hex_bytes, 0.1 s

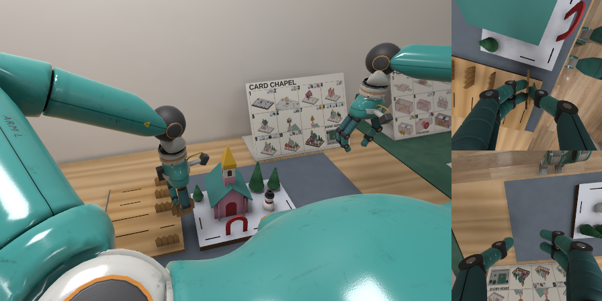R 362 406 598, 0 100 1, -98 0 -20, 42, tips 0 -30 145, 12 29 147, -12 29 147. L -124 476 442, -1 100 1, 45 1 -89, 0, tips 0 8 145, 12 -6 146, -12 -7 146. Base. Camera 1429, -1 58 82, 100 3 0

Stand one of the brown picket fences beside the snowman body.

800800800800800800AAF8008008008008008008008008008BD8D479F80D8006F3FFF800800800800800800800800800800800800
